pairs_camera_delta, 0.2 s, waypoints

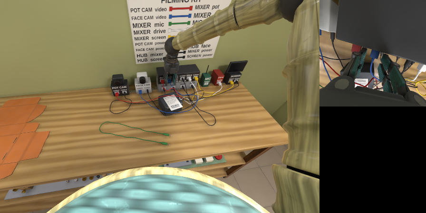R 68 -167 850, 0 64 77, 99 -12 10, 42. Base. Head 3 48. Camera 639, 0 -67 -75

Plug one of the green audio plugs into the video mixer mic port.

position x=+0 y=-38 z=-76 rotation rx=+0.3 ry=+0.2 rz=+0.6 | base forward=+0 left=+0 turn_left=+0.0 | head pan=-0.1 tilt=-0.2
